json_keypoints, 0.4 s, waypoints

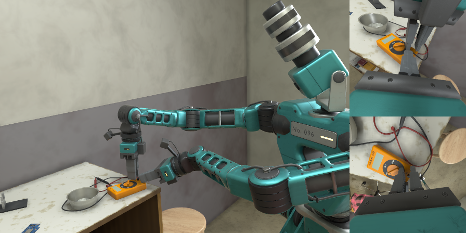R 529 -343 44, 3 -2 -100, -52 -85 0, 16. L 502 -307 40, 72 -58 -38, -63 -78 0, 0. Camera 717 588 439, -35 -91 -21, -93 36 -6
{"right": {"points": [525.4, -340.1, 163.5, 538.3, -327.5, 43.6, 519.7, -357.9, 43.7]}, "left": {"points": [415.7, -237.1, 85.8, 495.5, -314.7, 39.9, 508.1, -299.1, 39.9]}}

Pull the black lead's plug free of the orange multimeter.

{"right": {"points": [523.4, -338.6, 152.8, 533.6, -323.8, 32.9, 514.9, -354.2, 32.8]}, "left": {"points": [417.5, -237.1, 78.3, 496.5, -313.6, 29.3, 509.2, -297.7, 29.3]}}
